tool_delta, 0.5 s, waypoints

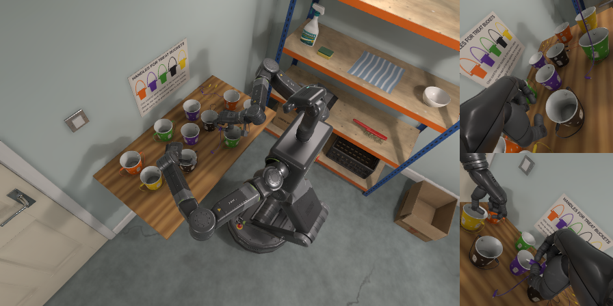R 18 1035 769, -30 95 9, -91 -31 27, 1, tips 18 35 107, 19 55 108, 6 46 62, -10 43 56, -22 41 51. L -174 1126 660, 1 98 17, -3 17 -98, 11, tips 18 -29 107, 17 -65 108, 6 -44 74, -10 -40 66, -22 -39 60. Base. Camera 2143, 6 85 52, 100 -7 0

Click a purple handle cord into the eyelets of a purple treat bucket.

R500500500500500500499t501508496i501492495m500500500r500500500l500500501 L500500500500500500501t500500500i500501500m500500500r500500499l500500500 B500500500
